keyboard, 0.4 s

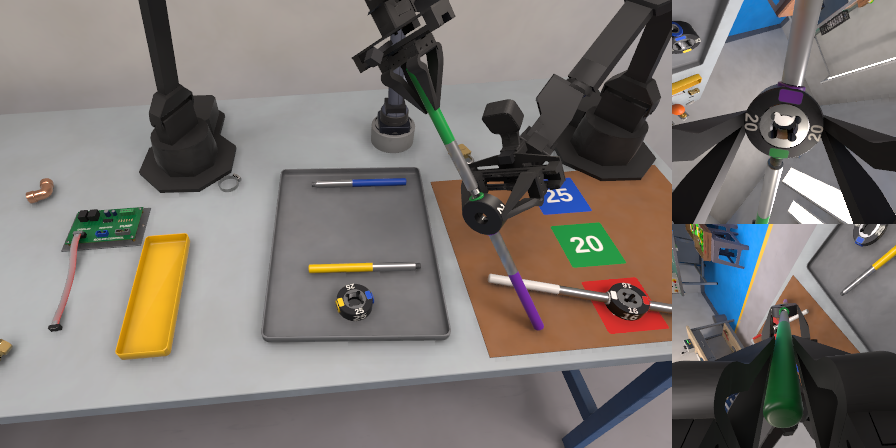R 119 329 509, 49 76 -43, -58 65 50, 15. L 206 464 434, -62 0 -79, 67 -53 -52, 59. Camera 647, -2 75 67, 100 2 0

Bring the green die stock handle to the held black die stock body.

R> x10 L> a1 r2 w1 x10
